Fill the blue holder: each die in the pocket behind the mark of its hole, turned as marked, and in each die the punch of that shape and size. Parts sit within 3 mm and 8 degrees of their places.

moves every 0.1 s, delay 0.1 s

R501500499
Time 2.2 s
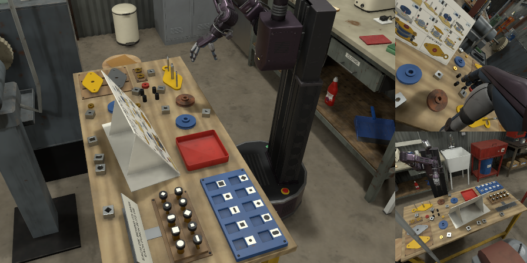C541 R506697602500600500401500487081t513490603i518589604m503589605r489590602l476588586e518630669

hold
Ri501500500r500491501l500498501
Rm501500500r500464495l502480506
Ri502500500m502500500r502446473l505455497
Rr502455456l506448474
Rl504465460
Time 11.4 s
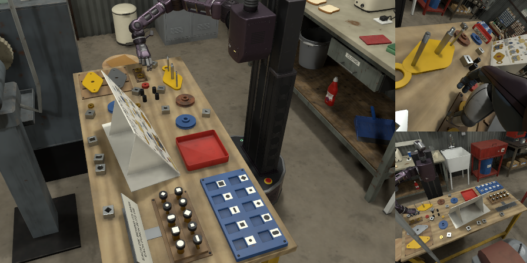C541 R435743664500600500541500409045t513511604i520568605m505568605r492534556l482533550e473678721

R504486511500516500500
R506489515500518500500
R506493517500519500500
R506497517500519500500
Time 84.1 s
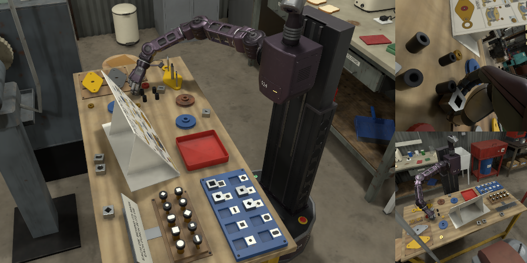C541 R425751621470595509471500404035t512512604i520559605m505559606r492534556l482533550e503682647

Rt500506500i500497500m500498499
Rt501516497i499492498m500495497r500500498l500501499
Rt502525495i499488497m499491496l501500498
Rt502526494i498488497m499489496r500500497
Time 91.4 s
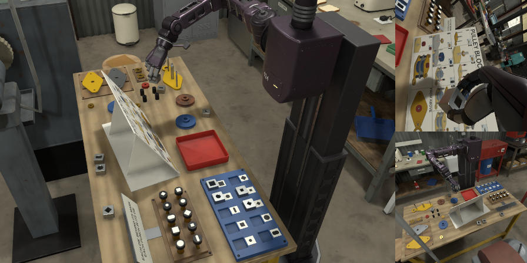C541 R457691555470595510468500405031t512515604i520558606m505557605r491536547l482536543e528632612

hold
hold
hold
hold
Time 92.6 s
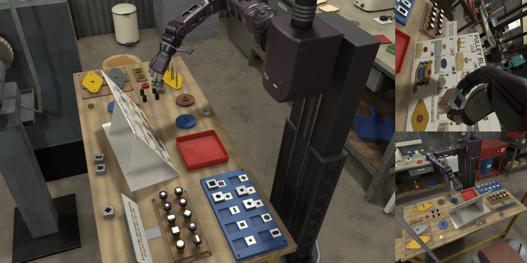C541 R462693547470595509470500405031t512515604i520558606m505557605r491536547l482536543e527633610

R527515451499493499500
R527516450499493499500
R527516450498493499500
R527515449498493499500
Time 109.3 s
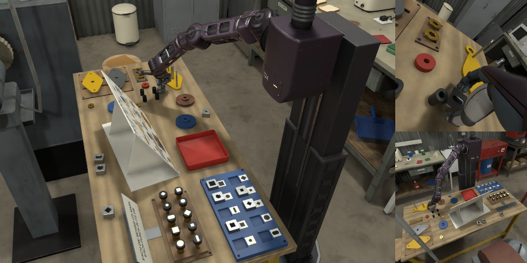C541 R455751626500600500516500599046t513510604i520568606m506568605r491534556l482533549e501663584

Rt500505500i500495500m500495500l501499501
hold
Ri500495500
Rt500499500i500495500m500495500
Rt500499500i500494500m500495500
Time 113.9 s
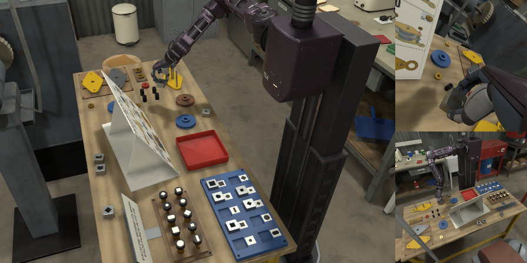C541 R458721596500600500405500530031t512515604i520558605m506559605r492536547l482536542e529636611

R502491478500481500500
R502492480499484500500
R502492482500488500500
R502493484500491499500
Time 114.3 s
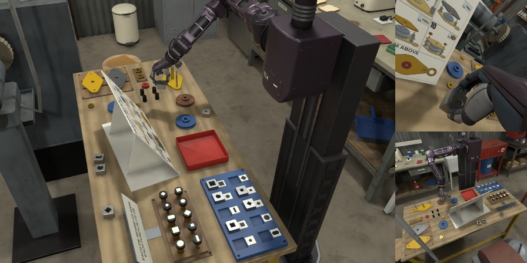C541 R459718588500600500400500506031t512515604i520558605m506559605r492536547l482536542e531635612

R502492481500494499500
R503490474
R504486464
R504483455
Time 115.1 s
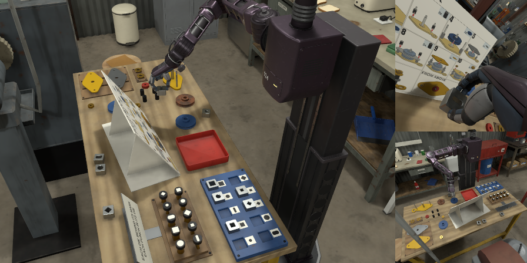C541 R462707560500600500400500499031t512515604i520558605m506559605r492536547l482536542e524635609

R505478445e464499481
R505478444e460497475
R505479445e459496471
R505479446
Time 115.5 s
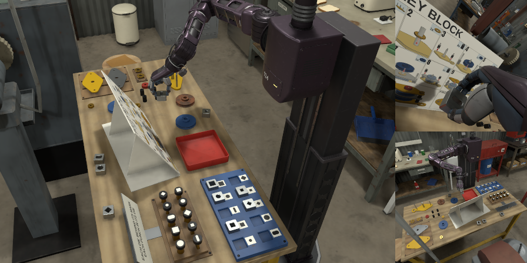C541 R464700541500600500400500499031t512515604i520558605m506559605r492536547l482536542e511636602

R505480451
R505483457e468488467
R505486465
R503489474e481478474
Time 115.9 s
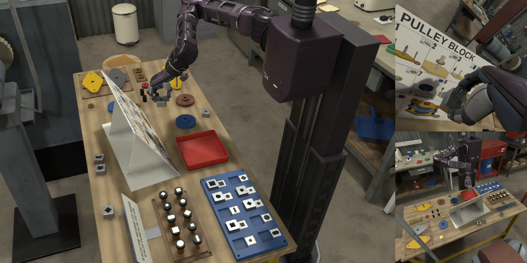C541 R466692520501600500400501499031t512515604i520558605m506559605r492536547l482536542e496633588

R502493484t503525493m499489496e489482483
Re496489493
R502498497
hold
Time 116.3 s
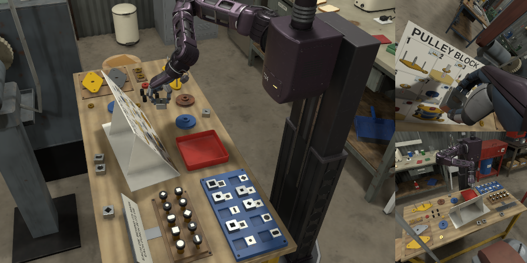C541 R466690515501600500400501499031t512515604i520558605m506559605r492536547l482536542e490627580

hold
R501499499
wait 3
R501500499
hold
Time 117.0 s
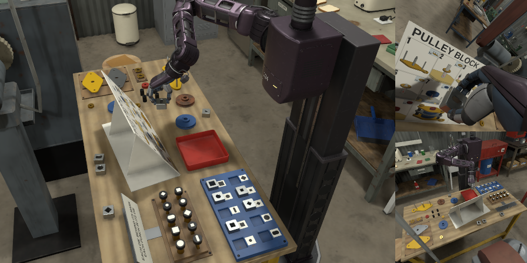C541 R466690515501600500400501499031t512515604i520558605m505559605r492536547l482536542e490627580

hold
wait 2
B497505498
B493513493
R504497498500500501500 B488523488
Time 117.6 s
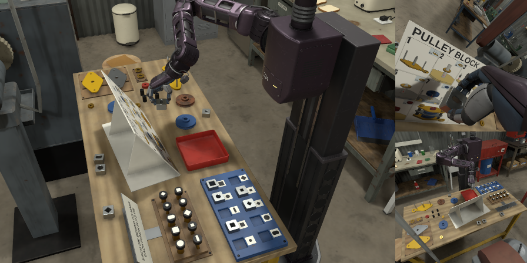C541 R466691514501600500400501499031t512515604i520558605m505559605r492536547l482536542e491627580

R505497496 B483533484
B478541481
B475548477
B473553475
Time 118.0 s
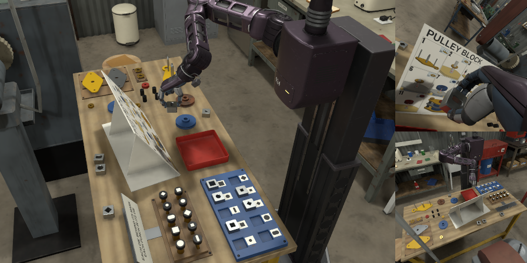C541 R478691509500600500400500504031t512515604i520558605m505559605r492536547l482536542e505627573

B471557472
B469559471
R502498499 B469559471
B470559472
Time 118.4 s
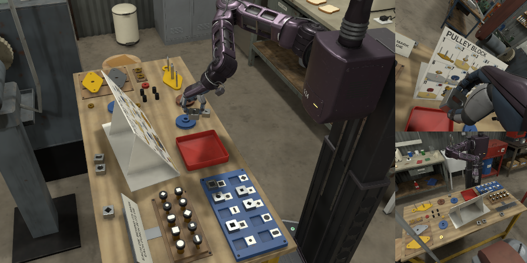C541 R498691499500600500401500512031t512515604i520558605m505559605r492536547l482536542e530627561

B472556473
B473552475
B476544478
B480539481
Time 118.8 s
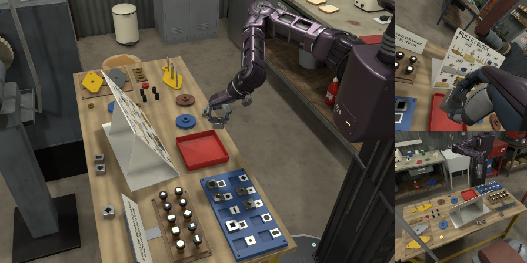C541 R518690486500600500402500520031t512515604i520558605m505559605r492536547l482536542e554627546

B485530486
B489521490
B494511494
hold
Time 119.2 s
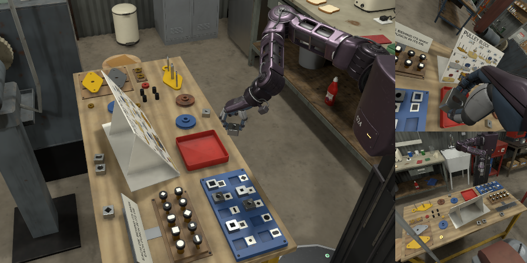C541 R528690479500600500403500524031t512515604i520558605m505559605r492536547l482536542e568627537

hold
hold
hold
hold
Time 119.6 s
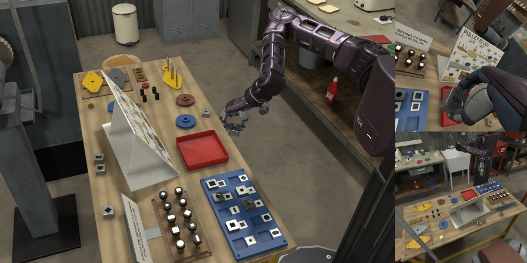C541 R528691480500600500403500525031t512515604i520558605m505559605r492536547l482536542e568627537

hold
R501502499e501503501
R501508500e502509502
R501514500e502516502
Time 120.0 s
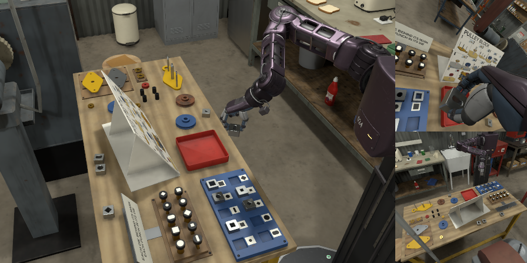C541 R528691479500600500403500525031t512515604i520558605m505559605r492536547l482536542e568627537

R501520499e501520501
R501525499e500524500
R500527499e500525500
R500525499e500525500
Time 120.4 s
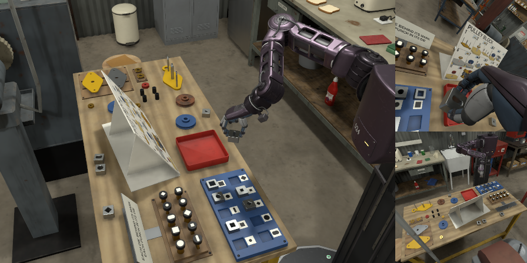C541 R528699479500600500403500525031t512515604i520558605m505559605r492536547l482536542e568635537

R501521499e501521501
R501520499e501521501
R501520498e501521501
R501521499e501523501
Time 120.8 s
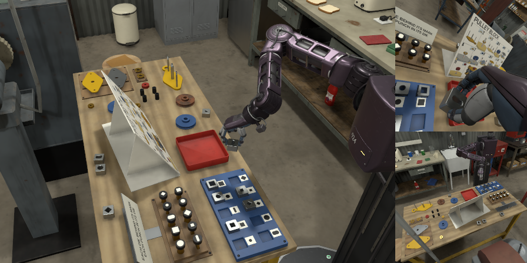C541 R528708479500600500403500525031t512515604i520558605m505559605r492536547l482536542e568644536

R501520499e501521501
R501519499e501520501
R501520499e501521501
R501519499e501520501
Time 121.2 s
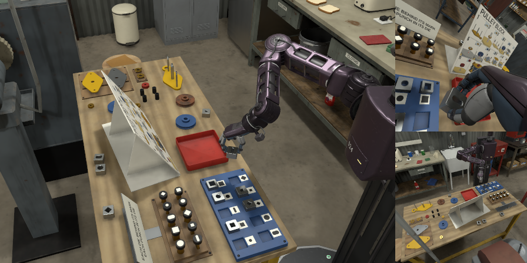C541 R528716479500600500403500525031t512515604i520558605m505559605r492536547l482536542e568653536

R501518499e501519501
R501517499e501519501
R501517499e501519501
R501516499e501517501
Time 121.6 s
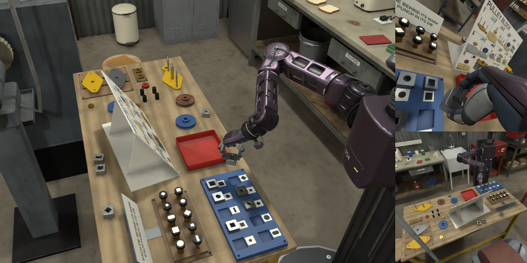C541 R528725479500600500403500525031t512515604i520558605m505559605r492536547l482536542e568661536

R501516499e501517500
R501518499e501520500
R501516499e502520501
R501511499e502514502
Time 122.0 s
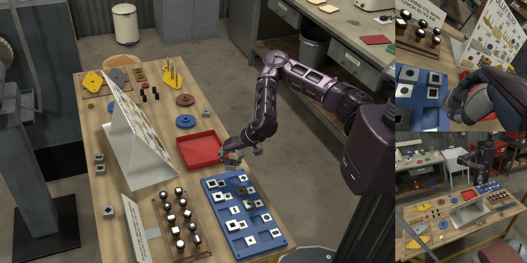C541 R528731479500600500403500525031t512515604i520558605m505559605r492536547l482536542e568668537

hold
hold
hold
R499500489501497500500e492495492
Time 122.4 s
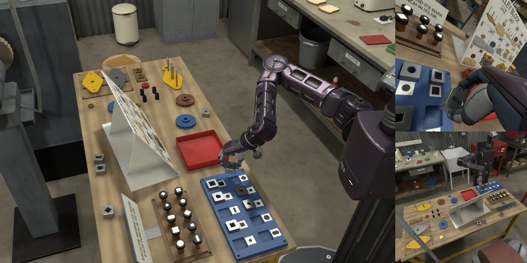C541 R528735479500600500403500525031t512515604i520558605m505559605r492536547l482536542e568671537

R497500478501493501500e484490482
R495499466502489502500e477482474
R495498460503486502500e474477465
R495497458503484502500e476478463
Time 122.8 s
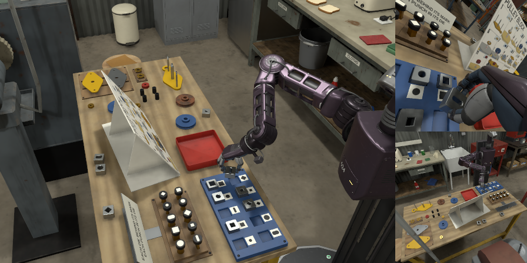C541 R527735472499600501401499517031t512515604i520558605m505559605r492536547l482536542e563668531

R494498457503483503500e479486465
R494498457503482503500e482494468
R494499457502481503500e485498471
R496504461502483503500e486503473
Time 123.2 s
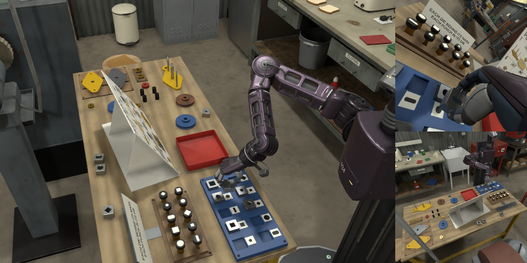C541 R525734456495600505400495494031t512515604i520558605m505559605r492536547l482536542e554662516

R497511466502485503500e487509475
R498518475501488503500e490518484
R499522484500490502500e494523493
R500519492500494502500e496517496
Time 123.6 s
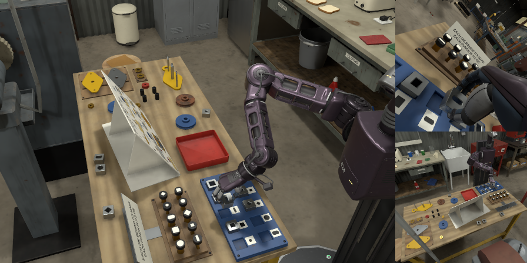C541 R523739442490599507404492473031t512515604i520558605m505559605r492536547l482536542e549665506

R500513497500497501500e498511498
R501506498
hold
hold
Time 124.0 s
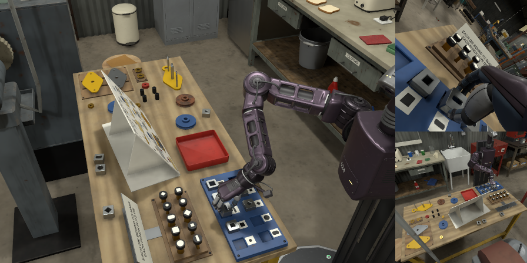C541 R522745440489599506406491467031t512515604i520558605m505559605r492536547l482536542e548670505

hold
hold
hold
R501499500
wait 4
R500499499500501501500
R500501500
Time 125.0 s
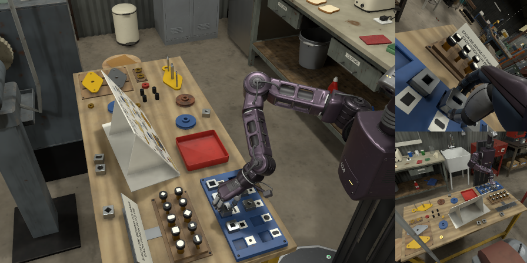C541 R522745441488599506406491467031t512515604i520558605m505559605r492536547l482536542e548670506

R500502500
R501502499
R503501498500500499500
R503502498498500496500
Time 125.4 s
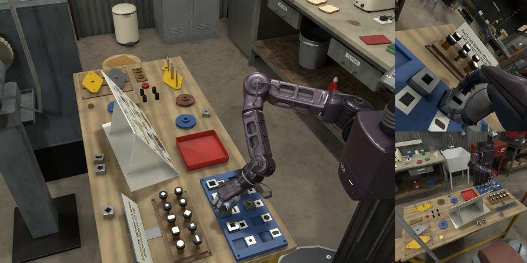C541 R522746441488599506406490468031t512515604i520558605m505559605r492536547l482536542e548671505

R500503500496500491500
R498504501495500490500
R498503501
R500503500499500498500
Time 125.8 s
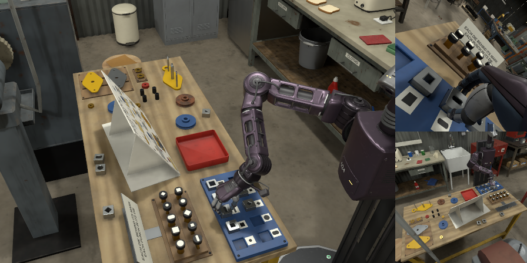C541 R522747441496600502405497468031t513515604i519558605m505559605r492536547l482536542e548671507

R500503499
R500503499
hold
R501501500
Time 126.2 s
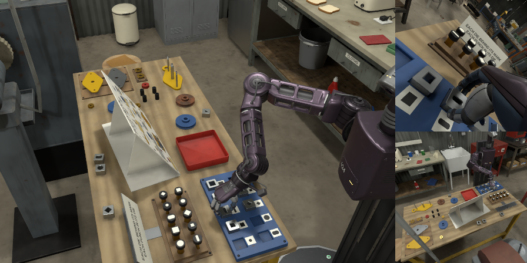C541 R522748441499600500405499468031t513515604i519558605m505559605r492536547l482536542e549672508

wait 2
Rt500513498i500494499m500494498
R502501500t500499500i500499500m500499500
Rt500498500i500502500m500502500
R503499500t500496500i500504500m500504500
R502491501t500493500i500509500m500508500r500500501l500499501
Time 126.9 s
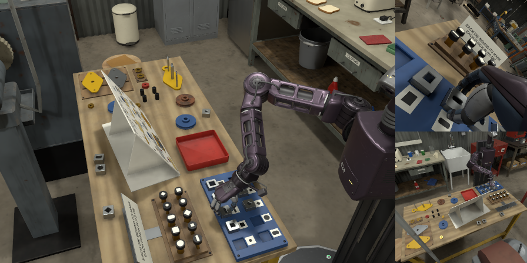C541 R522748441499600500405499469034t513514604i520560606m506560605r492536547l482536542e549672508

R501481504500501500500t500496500i500509500m500509500r500500503l501497503e504485506
R500474512t500499500i500506500m500506500r500499504l500499503e508478512
R499472523500502500500i500502500m500502500r500498506l501499505
R498479537500503500500i500499500m500499500
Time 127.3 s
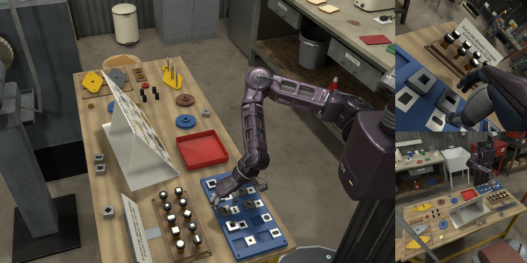C541 R522743443499600500405499469048t513509604i520569606m506569605r492536550l482533545e550668511

R497488548500503500500l500499503
R496495555500504500500r500500502l500499502e533505547
R496498558500504500500e537510546
R496499558501504500500r500500501l500500501e540515544
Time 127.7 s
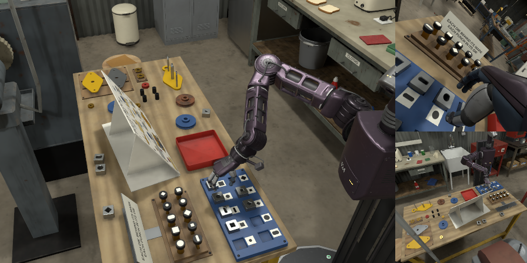C541 R520737461499600500404499473046t513510604i520568606m506568605r492534554l482533549e560665527

R496499558501504500500e542513540
R496500558501505499500e541514533
R495499558500505500500e541513529
R495499559500505500500
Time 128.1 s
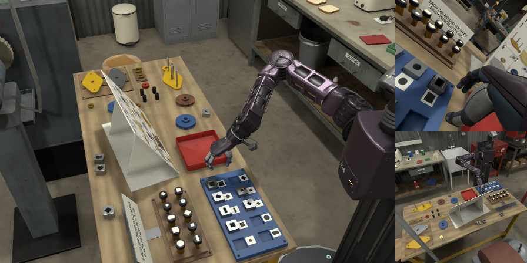C541 R518737484499600500402500479046t513510604i520568606m506568605r492534555l482533550e576670543

R495499559500505500500
R495500558501505500500
R495499558501506500500
R495499559500505500500
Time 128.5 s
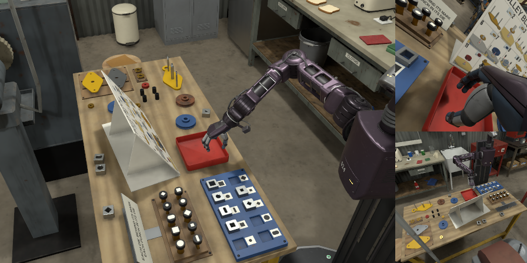C541 R516737508500600500401500486046t513510604i520568606m506568605r492534555l482533550e590674551

R496499558500505500500
R496499558501505500500
R495499558501505500500
R495499558500505500500
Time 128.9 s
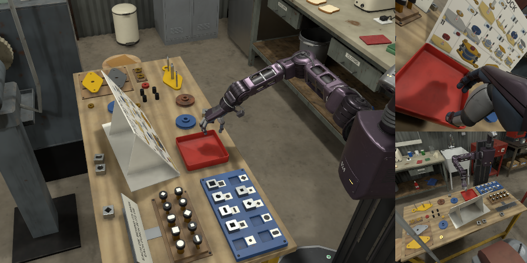C541 R514736531500600500400500493046t513510604i520568606m506568605r492534555l482533550e599676554

R495500558500505500500
R495500558501504500500
R495499558501504500500
R496501556501504500500
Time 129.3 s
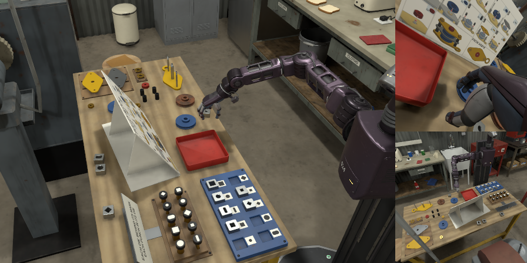C541 R512736554500600499400500499046t513510604i520568606m506568605r492534555l482533550e599676554

R496503550501503501500
R497509540501503500500e478503493
R497515529501502500500e478505491
R498516516
